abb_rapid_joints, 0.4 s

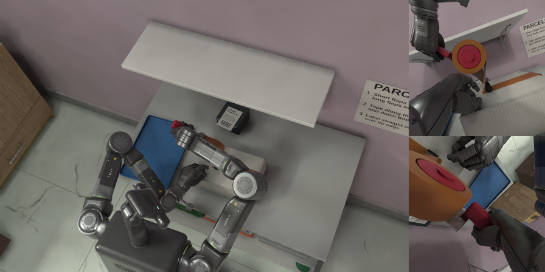R joints 134 18 -106 96 -87 48 95, 577 52 290, 93 18 -32, -36 51 -78, 0, tips 26 64 109, 22 47 81, 9 32 75, -8 26 74, -19 28 73. L joints 104 13 -119 132 0 -101 136, 448 -45 119, 61 -37 -70, -77 -6 -64, 3, tips 16 -46 123, 21 -76 125, 4 -51 125, -13 -59 122, -28 -61 110. Torso joints 182. Base. Camera -232 -532 1856, 42 28 -86, 37 -92 -11
T_ROB_R: MoveAbsJ [133.7,17.7,-106.0,96.0,-86.7,47.7,95.4], vmax, fine, tool0;
T_ROB_R: g_MoveTo 0.0;
T_ROB_R: Set_thumb [26.3,63.6,109.0];
T_ROB_R: Set_index [21.8,46.7,80.9];
T_ROB_R: Set_middle [9.4,31.8,75.0];
T_ROB_R: Set_ring [-8.2,26.4,73.9];
T_ROB_R: Set_little [-18.6,28.4,72.7];
T_ROB_L: MoveAbsJ [104.2,12.6,-118.7,132.3,0.4,-101.0,135.6], vmax, fine, tool0;
T_ROB_L: g_MoveTo 2.8;
T_ROB_L: Set_thumb [15.9,-45.6,122.6];
T_ROB_L: Set_index [20.8,-76.2,125.3];
T_ROB_L: Set_middle [4.0,-50.6,124.7];
T_ROB_L: Set_ring [-12.6,-59.0,121.8];
T_ROB_L: Set_little [-27.8,-61.5,109.6];
Set_torso [181.7];
Set_base [0.0,0.0,0.0];

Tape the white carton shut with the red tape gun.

T_ROB_R: MoveAbsJ [132.9,9.8,-105.8,90.1,-87.3,49.3,97.0], vmax, fine, tool0;
T_ROB_R: Set_thumb [29.0,82.2,93.2];
T_ROB_R: Set_index [21.0,42.2,76.6];
T_ROB_R: Set_middle [10.6,32.0,66.5];
T_ROB_R: Set_ring [-8.2,27.0,72.3];
T_ROB_R: Set_little [-16.0,27.8,68.5];
T_ROB_L: MoveAbsJ [104.0,12.5,-118.7,131.8,0.8,-100.5,135.6], vmax, fine, tool0;
T_ROB_L: g_MoveTo 0.3;
T_ROB_L: Set_thumb [15.4,-46.9,122.0];
T_ROB_L: Set_index [20.9,-76.6,125.3];
T_ROB_L: Set_middle [4.3,-48.3,124.2];
T_ROB_L: Set_ring [-12.5,-59.7,121.7];
T_ROB_L: Set_little [-27.7,-61.5,109.6];
Set_base [0.0,-0.1,0.0];
